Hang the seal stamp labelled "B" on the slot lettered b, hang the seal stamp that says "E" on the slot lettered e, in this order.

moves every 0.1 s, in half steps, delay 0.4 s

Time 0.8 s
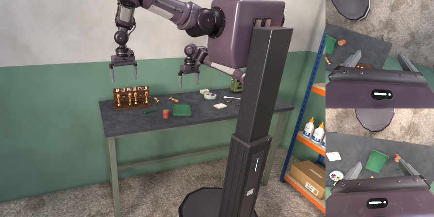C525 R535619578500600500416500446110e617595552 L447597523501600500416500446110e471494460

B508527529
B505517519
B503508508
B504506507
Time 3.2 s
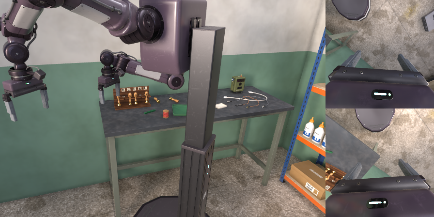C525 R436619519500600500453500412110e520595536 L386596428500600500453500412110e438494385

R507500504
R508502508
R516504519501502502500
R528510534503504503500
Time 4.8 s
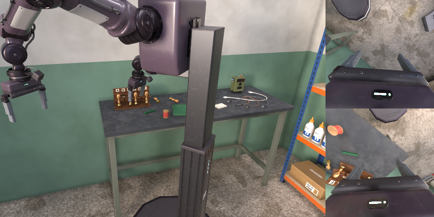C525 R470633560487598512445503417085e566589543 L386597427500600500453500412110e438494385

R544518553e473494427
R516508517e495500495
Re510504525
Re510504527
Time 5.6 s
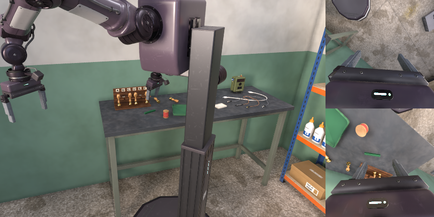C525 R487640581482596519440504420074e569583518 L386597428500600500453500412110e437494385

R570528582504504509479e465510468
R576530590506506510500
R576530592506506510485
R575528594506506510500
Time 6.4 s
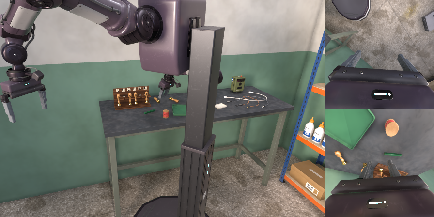C525 R507647605474593525436503423047e565586519 L386597427500600500453500412110e437494385

R568528581506506508500
R560526573504506507500
R544528563504504507500
R525532548505502505500
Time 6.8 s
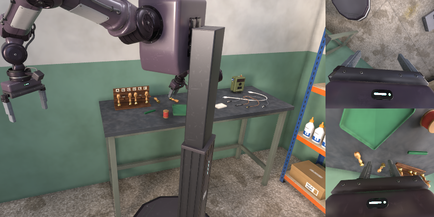C525 R523654625469590530432501426047e568587530 L386597427500600500453500412110e437494385

R511530532
R499528518
R495522511
R495512505500502500500
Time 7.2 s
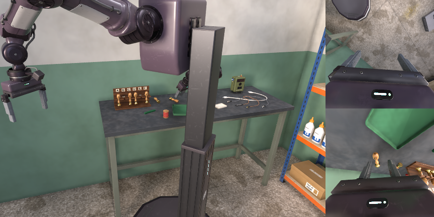C525 R535661642464587535430499429047e569587544 L386596428500600500453500412110e437494385

R500504502
R500502498
hold
hold
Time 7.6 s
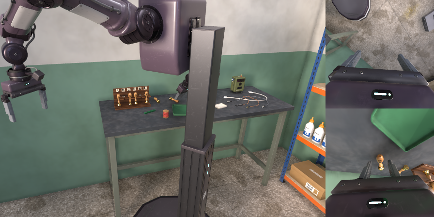C525 R534666645464587535430500429047e568587547 L386597428500600500453500412110e437494385

hold
R500500500500498500500
R500498500502494499500
R496494501504486493500
R490492499507478487500
R483490502510466484500
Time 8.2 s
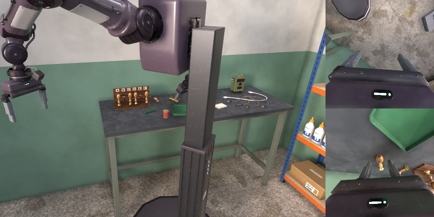C525 R534667645465587535429500429047e568587548 L386597428500600500453500412110e437494385

R479486501511456480500
R474484504512450476500
R472484503512448476500e513486530
R470484503514448477500
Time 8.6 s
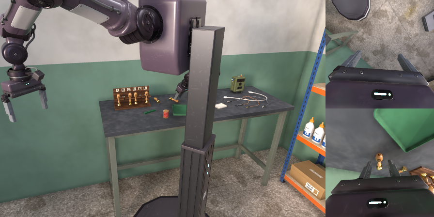C525 R532666645466588534440507420047e570586550 L386596428500600500453500412110e437494385

R470484503512448476497
R470484503512448478500
R470486503509446480500
R472488503509446480500
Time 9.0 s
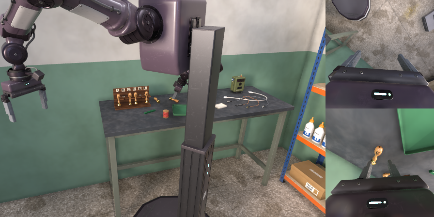C525 R525662646470590530477524406047e574582556 L386597428500600500453500412110e437494385

R472488505509446480500
R469488507509446482500
R469488507509446482500
R470490505507444481500
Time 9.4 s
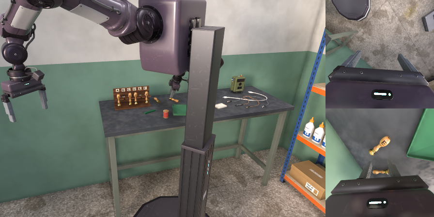C525 R518659647474593526522532408043e576577566 L386596428500600500453500412110e437494385

R469490507507444481500
R469492507506446483500e474482547
R469494507506446485500e471484542
R469492507504444484500e464484542
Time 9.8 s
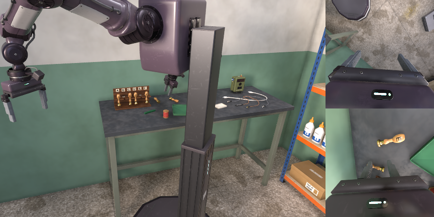C525 R511657648478595522562531428044e574571578 L386596428500600500453500412110e437494385

R469492509504442484500
R469496509504444484500
R469496509503444486500
R471496507503446486500
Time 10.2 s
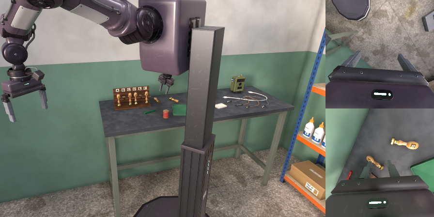C525 R504656650482597518590523463044e568567588 L386596428500600500453500412110e438494385

R476496506503450488500
R480496505500458492500
R485496502500468494500
R492498500501482496500
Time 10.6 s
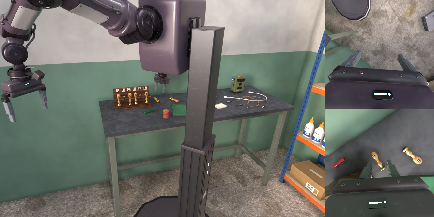C525 R497655652487598514599512506044e559564596 L386596428500600500453500412110e438494385

R498498500500492498500
hold
hold
hold
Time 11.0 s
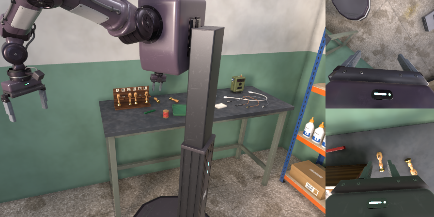C525 R492655654490599511594506535044e553563599 L386596428500600500453500412110e438494385

hold
hold
hold
R501498496
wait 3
R502502499 L502504499
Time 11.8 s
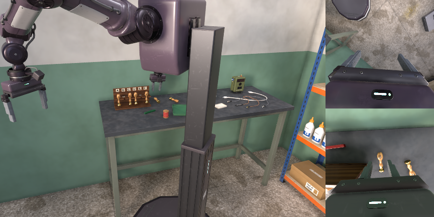C525 R492655654490599511593505537044e553563599 L386596428500600500453500412110e438494385

R502516499e496522499 L502516499e497518503
R502532499e496542499 L503532497e497534503
R502542499e496548499 L503542497e497542503
R500538500e496542501 L500540498e497540503
R500530498e498536501 L502532499e497536503
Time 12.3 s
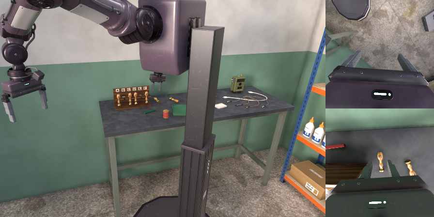C525 R492655653490599511593505537044e553563599 L386597428500600500453500412110e437494385

R500514498e498520501 L502516499e498520501
hold
hold
R502500499
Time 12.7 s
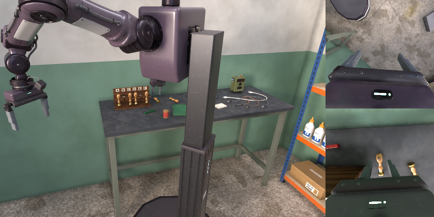C525 R492665653490599511593505537044e553574599 L386607428500600500453500412110e438505385

hold
hold
R500508500500498500500
R498518501
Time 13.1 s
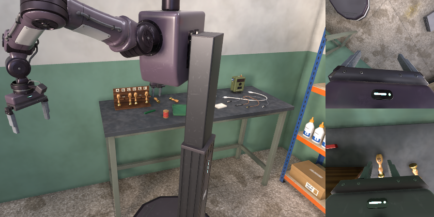C525 R492666653490599511593505537044e553575599 L386608428500600500453500412110e438506385

R496526501500496500500
R498530501
R498524501
R500518500
R500508502 L503498497
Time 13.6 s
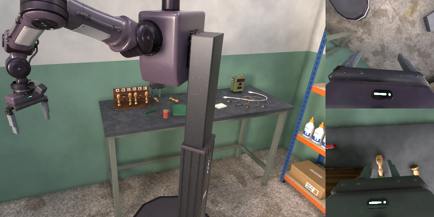C525 R492669654490599511592505538044e551576598 L386608428500600500453500412110e438506385

hold
hold
R503498497500498500460
R502498499500500500460
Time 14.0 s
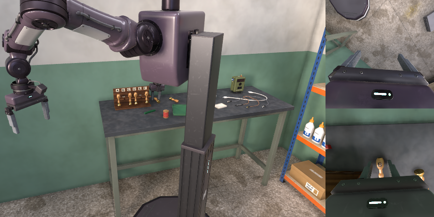C525 R491674655490599511592505539044e548578598 L386608428500600500453500412110e438506385

R502500499500500500460
hold
R500498498502500500463
hold
R502498499500500500500
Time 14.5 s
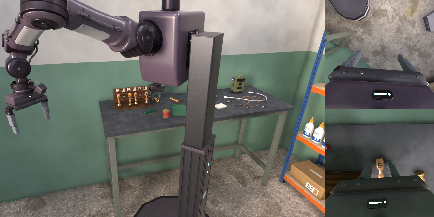C525 R491674655490599511592505539043e548578598 L386608428500600500453500412110e438506385

hold
hold
hold
hold
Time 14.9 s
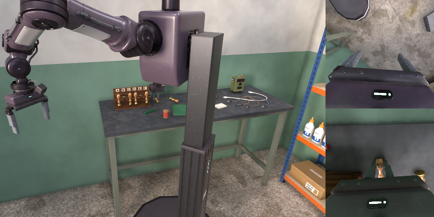C525 R491674654490599511592505539023e548578598 L386608428500600500453500412110e438506385

hold
Re494512492
hold
Re495516488
R502482500
R500462498
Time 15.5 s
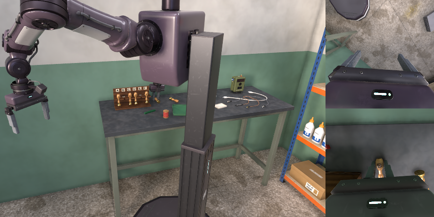C525 R491674655490599511592505539023e548578598 L386608428500600500453500412110e438506385

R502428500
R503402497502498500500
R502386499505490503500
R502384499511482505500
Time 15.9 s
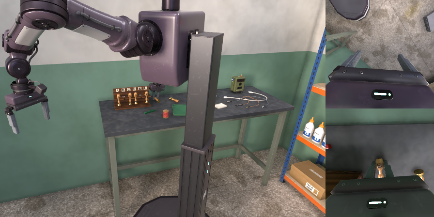C525 R491670655490599511592505539023e549579596 L386608428500600500453500412110e438506385

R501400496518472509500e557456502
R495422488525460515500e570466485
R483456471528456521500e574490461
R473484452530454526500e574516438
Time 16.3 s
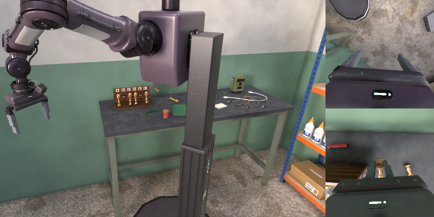C525 R491647655487598516589504546023e559570599 L386608428500600500453500412110e438506385

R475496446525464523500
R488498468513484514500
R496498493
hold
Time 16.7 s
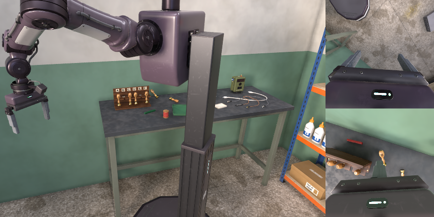C525 R488636650469591527572504570000e571566595 L386608428500600500453500412110e438506385

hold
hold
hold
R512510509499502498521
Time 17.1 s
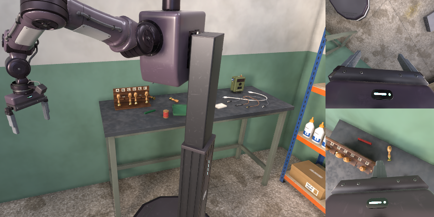C525 R485636645459586531563503578000e579569586 L386608427500600500453500412110e438506385

R521524522497504495536
R525540533496506493500
R523554539496508493500
R511566538496508493500
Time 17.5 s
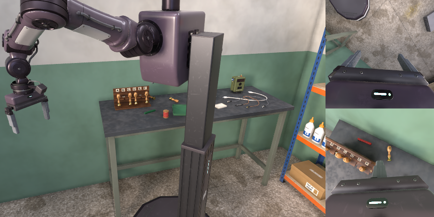C525 R485636645459586530563503578000e579569586 L386608428500600500453500412110e438506385

R498572532496508491500e448526520
R485574527496506491500e436538515
R478572521496506493500e433540510
R482550514
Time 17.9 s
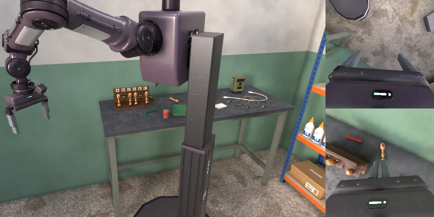C525 R490649654466590529568502574023e574570591 L386608428500600500453500412110e438506385

R490526506
R498512500
R502504499
hold
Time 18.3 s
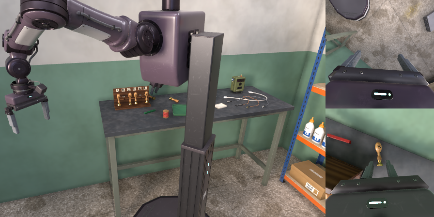C525 R486664659472592527571500571036e561577593 L386608428500600500453500412110e438506385

hold
hold
R497510503
R494522507500498500500
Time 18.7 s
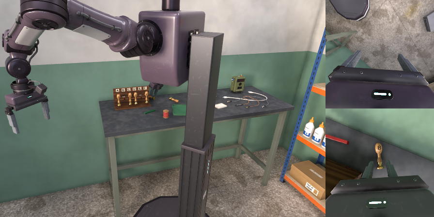C525 R486666660472592528571500571036e560578593 L386608428500600500453500412110e438506385

R492526506
R492526506
R495520505
R498512501
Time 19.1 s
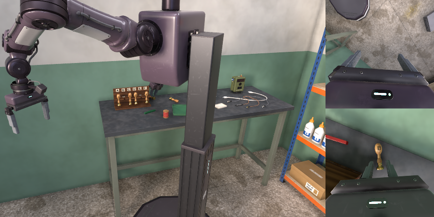C525 R485669661472592527570500571036e557579593 L386608428500600500453500412110e438506385

R500506500
hold
hold
R502498500500500500464
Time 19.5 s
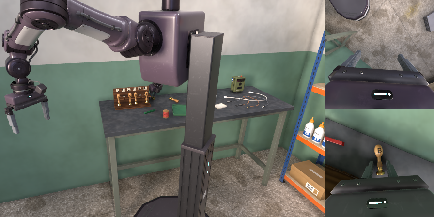C525 R483674662472592527570500571036e553581593 L386608428500600500453500412110e438506385

hold
hold
hold
hold
hold
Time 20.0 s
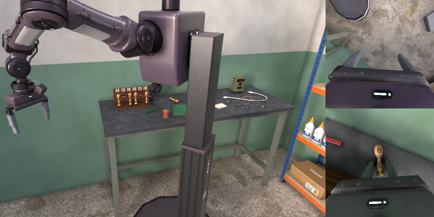C525 R483674662472592527570500571036e553581593 L386608428500600500453500412110e438506385

hold
hold
R503490497
R505484495
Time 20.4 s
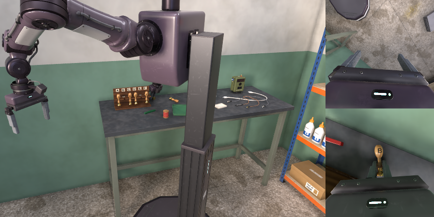C525 R483674662472592527570500571015e553581593 L386608428500600500453500412110e438506385

R514476493
R529474485500504498500
R546478473500512500500e551488486
R560488460500516500500e562488477
R562494452500518500500e561488472
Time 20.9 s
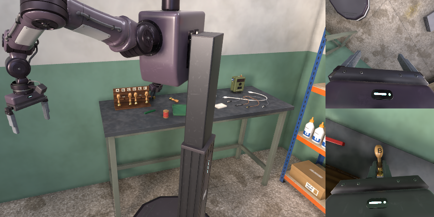C525 R484671661472592527570500571015e556580593 L386608428500600500453500412110e438506385

R555496448500520500500
R546498442500522500500
R538500440500522500500
R534504439500520500500
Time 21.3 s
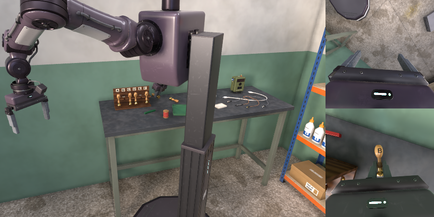C525 R494668655475592530576499565015e566577590 L386608428500600500453500412110e438506385

R529506441500518500500
R521516452500514500500e519510468
R513524466500510500500
R509522482500506500500
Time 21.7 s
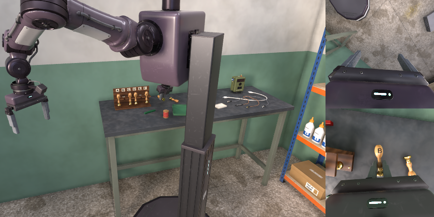C525 R505668640481592534587500550015e580574581 L386608428500600500453500412110e438506385

R503514495500502500527
R502508499
hold
hold
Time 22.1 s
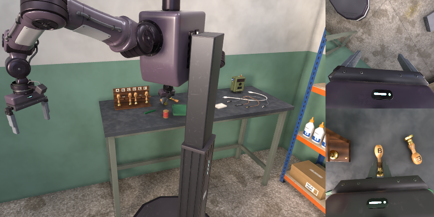C525 R508672632484592535590500543015e583576576 L386608427500600500453500412110e438506385

hold
hold
R500498500
R500494502496500499500
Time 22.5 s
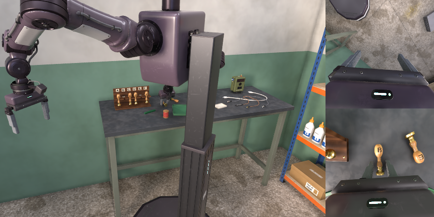C525 R508674632484592535591500542042e583576575 L386608428500600500453500412110e438506385

R499490506491500496500
R495482511484500492500
R495476513476500490500
R494474517472500487500
R494478517472500487500
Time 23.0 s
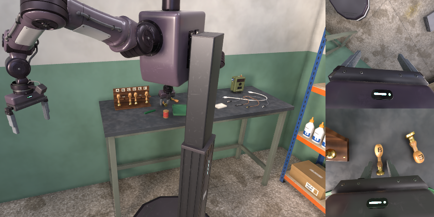C525 R508673632484593534591500542042e582577576 L386608427500600500453500412110e438506385

R494484515472500487500
R495490513472500487500
R494492515474500487500
R495496513474500487500e418488547
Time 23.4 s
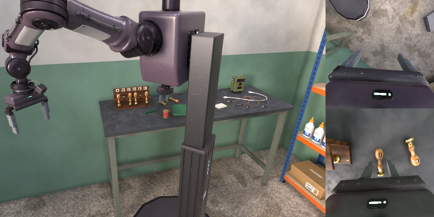C525 R506668636493598517591500542042e570580585 L386608427500600500453500412110e438506385

R496496509480500491500e432482538
R498496508487500495500e453488523
R501498502495500497500e474494512
hold
